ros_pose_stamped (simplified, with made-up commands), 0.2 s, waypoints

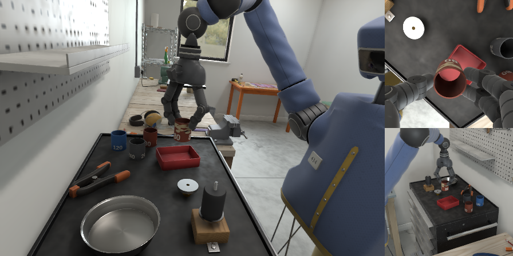R 605 -84 167, -1 1 -100, 71 -71 -1, 41, tips 0 -33 176, 15 31 177, -15 31 177. Camera 685 534 385, -16 -92 -36, -99 13 10
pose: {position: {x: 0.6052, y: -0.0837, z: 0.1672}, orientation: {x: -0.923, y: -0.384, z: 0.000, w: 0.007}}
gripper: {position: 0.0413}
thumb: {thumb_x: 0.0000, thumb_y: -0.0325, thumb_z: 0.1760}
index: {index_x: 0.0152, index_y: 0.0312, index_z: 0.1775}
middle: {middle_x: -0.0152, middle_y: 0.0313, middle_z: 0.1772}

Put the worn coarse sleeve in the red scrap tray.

pose: {position: {x: 0.6112, y: -0.1187, z: 0.1436}, orientation: {x: -0.932, y: -0.362, z: 0.000, w: 0.003}}
gripper: {position: 0.0265}
thumb: {thumb_x: 0.0000, thumb_y: -0.0123, thumb_z: 0.1699}
index: {index_x: 0.0152, index_y: 0.0157, index_z: 0.1733}
middle: {middle_x: -0.0152, middle_y: 0.0160, middle_z: 0.1732}
